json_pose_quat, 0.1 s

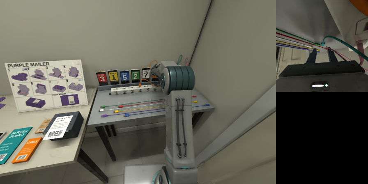R 555 -165 40, -29 -71 -64, 92 -38 1, 37. Head -2 38. Camera 10 147 464, 79 -3 -61, -3 -100 0
{"arm": {"position": [0.555, -0.165, 0.040], "rotation": [0.239, 0.753, 0.502, -0.352], "gripper": 0.037}, "head": [-0.033, 0.661]}

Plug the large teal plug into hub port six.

{"arm": {"position": [0.554, -0.166, 0.038], "rotation": [0.239, 0.753, 0.503, -0.351]}}
